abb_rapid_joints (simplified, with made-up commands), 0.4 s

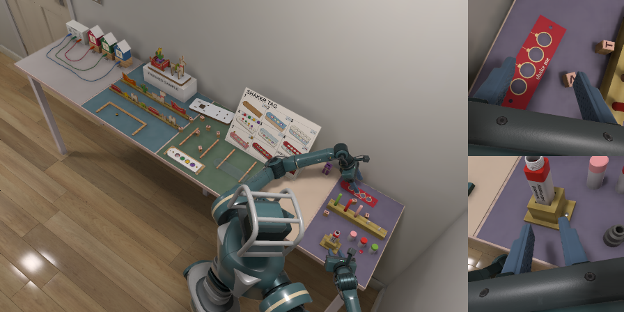R joints 72 68 -64 142 -103 48 19, 378 -92 76, 44 70 -57, 85 -53 0, 30. L joints 79 26 -48 63 -105 80 -20, 672 149 88, 42 -47 -78, -75 -66 0, 70. Torso joints 246. Base. Camera -398 -494 1518, 32 54 -77, 90 -43 8
T_ROB_R: MoveAbsJ [71.5,68.3,-63.6,141.6,-102.6,47.8,18.6], v10, fine, tool0;
T_ROB_R: g_MoveTo 30.1;
T_ROB_L: MoveAbsJ [78.6,25.9,-48.0,62.8,-104.7,80.0,-20.0], v10, fine, tool0;
T_ROB_L: g_MoveTo 69.6;
Set_torso [246.4];
Set_base [0.0,0.0,0.0];

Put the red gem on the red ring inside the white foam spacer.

T_ROB_R: MoveAbsJ [71.5,68.4,-63.5,141.6,-102.6,47.7,18.5], v10, fine, tool0;
T_ROB_L: MoveAbsJ [77.5,21.7,-49.6,52.0,-105.2,75.4,-27.8], v150, fine, tool0;
Set_base [0.0,0.1,0.0];
